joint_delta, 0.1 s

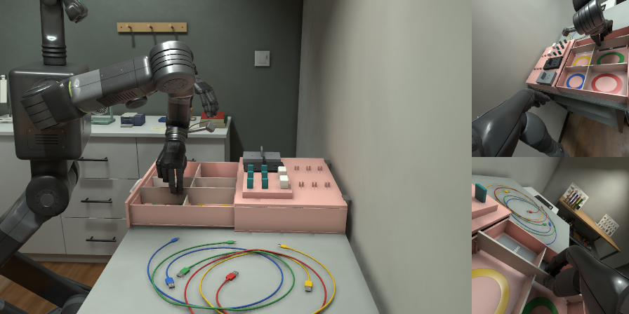R joints 114 20 -128 116 -75 96 13, 339 -192 876, -1 -9 -100, -30 -95 9, 0, tips 15 40 124, 24 54 125, 6 55 125, -10 43 56, -21 40 53. L joints 64 53 -35 110 87 -87 -8, 457 215 1015, 0 0 -100, -57 82 0, 96, tips 15 12 123, 21 -106 124, 4 -106 125, -13 -107 122, -28 -104 102. Torso joints 258. Base. Camera 263 -1283 1324, 21 93 -31, 98 -22 0

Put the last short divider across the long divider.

R491498496496492495502500t502516494i498492497m500493496r500500499l500501500 B500500500
